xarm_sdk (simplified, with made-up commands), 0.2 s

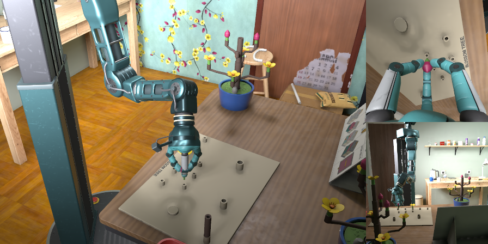R 322 -299 86, 0 0 -100, 4 100 0, 16, tips 0 -16 152, 15 8 152, -14 8 152. Base. Camera 248 -1156 824, 7 83 -55, 100 -8 0
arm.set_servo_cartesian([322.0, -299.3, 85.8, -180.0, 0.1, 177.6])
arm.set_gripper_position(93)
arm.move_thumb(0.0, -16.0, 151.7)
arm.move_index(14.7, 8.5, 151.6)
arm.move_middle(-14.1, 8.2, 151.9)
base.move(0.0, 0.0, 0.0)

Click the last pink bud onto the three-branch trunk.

arm.set_servo_cartesian([330.4, -283.0, 116.7, -180.0, 0.1, 182.6])
arm.set_gripper_position(8)
arm.move_thumb(0.0, -6.5, 147.1)
arm.move_index(2.1, 1.7, 145.1)
arm.move_middle(-0.5, 0.4, 144.3)
